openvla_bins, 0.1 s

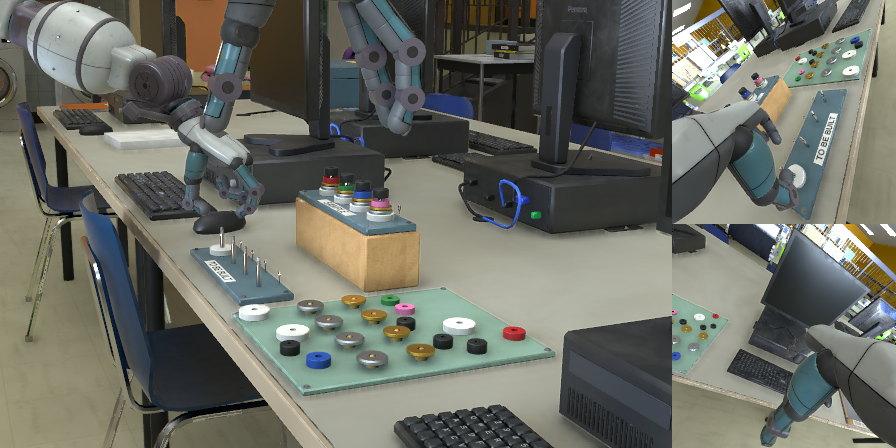R -23 -90 749, -1 97 23, 98 -4 19, 119, tips 21 -14 152, 30 130 154, 6 130 155. L -188 -13 1588, 3 97 23, -94 -5 35, 30, tips 24 -23 134, 24 -93 136, 9 -54 87. Base. Camera 428, 1 -97 -23

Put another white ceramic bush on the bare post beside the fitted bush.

128 128 128 128 128 128 255 128 128 128 128 128 128 128 128 128 132 132 111 128 128 128 64 128 128 128 128 128 128 128 127 129 128 128 128
